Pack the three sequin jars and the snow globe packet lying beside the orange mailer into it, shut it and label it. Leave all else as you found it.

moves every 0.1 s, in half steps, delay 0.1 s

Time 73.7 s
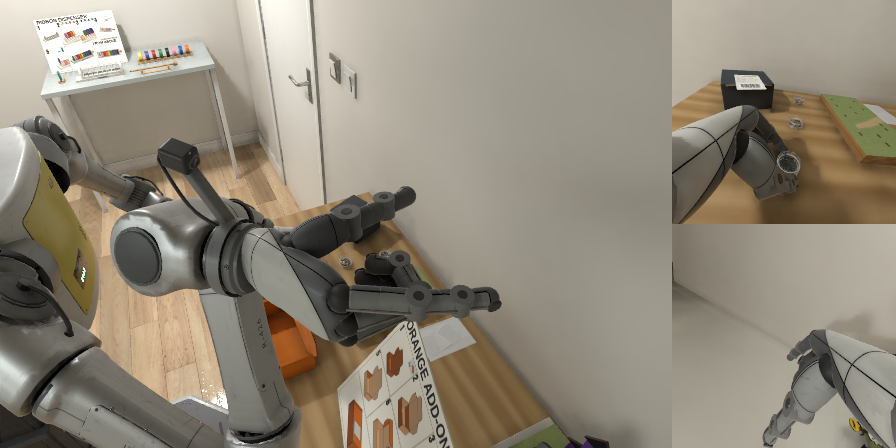C541 R518553310595488530530501405074t509490633i516612634m506547581r489543571e472641292 L473721464542573446421500439021t514478634i517430635m507452571r489455562e346679497

Lt501485497m500500497
L496486501t501485497m500499498r500498499e504490513
L494468503t501485497
L494456506t501485497
L494450506t501485497
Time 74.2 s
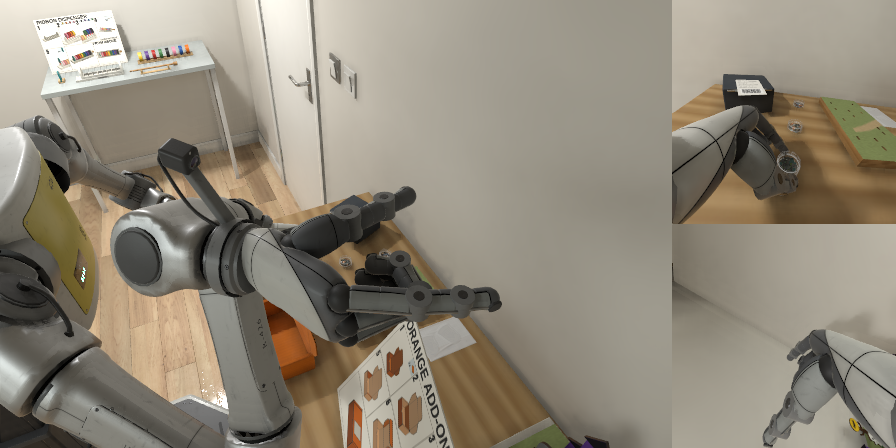C541 R518553310595488530530501405074t509490633i516612634m506547581r489543571e472641292 L472717464542573446421500439021t514478634i517430635m507451568r489453560e346678499

L496454504t501485497
L496464501t501485497
L496480501t501485497
Lt501485497
Lt501485497
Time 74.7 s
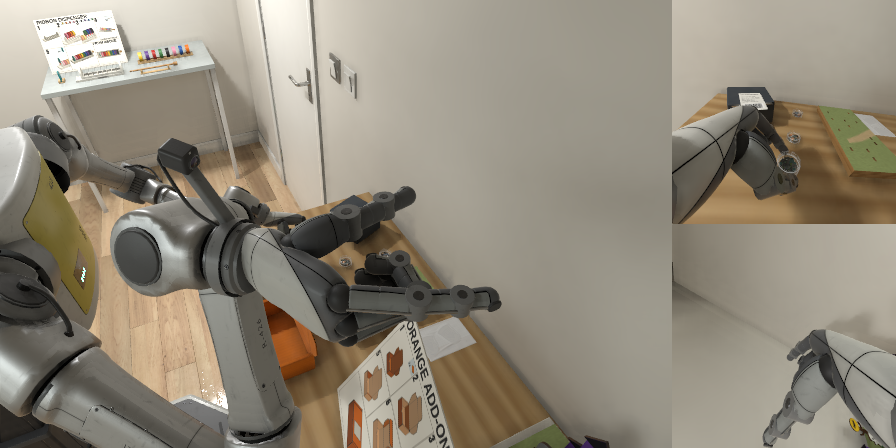C541 R518553310595488530530501405074t509490633i516612634m506547581r489543571e472641292 L472708465542573446421500439021t514478634i517430635m507451568r489453560e346674504

Lt501485497
Lt501485497
Lt501485497
Lt501485497
Lt501485497
Lt500485497
Lt500485497
Lt500485497
Lt500485497
Lt500485497
Lt500485497
Lt500485497
Lt500485497
L497496500t500485497
L480484492t500485497
L459468480500498500500t500485497e473494505
L437452467501496499500t500485497e460496504
L421442461500496500500t500485497
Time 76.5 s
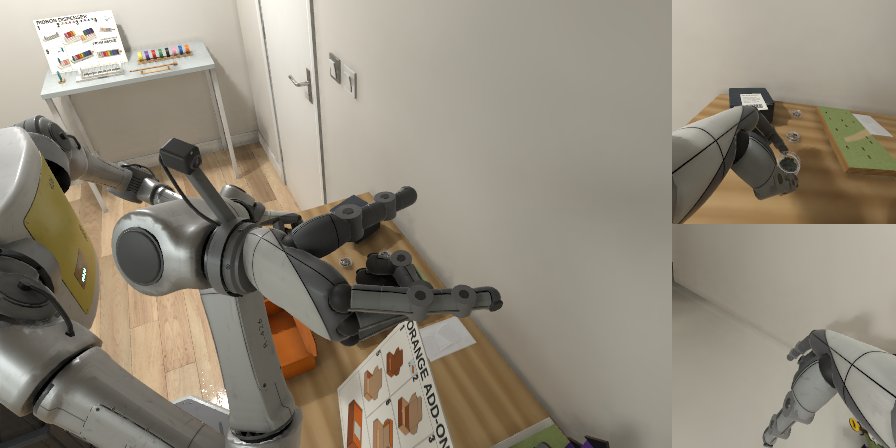C541 R518553310595488530530501405074t509490633i516612634m506547581r489543571e472641292 L468705463542573446421500438021t514478634i517430635m507451568r489453560e343673504

L417436456500496500500t500485497
L417436456500496500500t500485497
L431450465t500485497e467494499
L451464475t500485497
L461472480499498501500t500485497
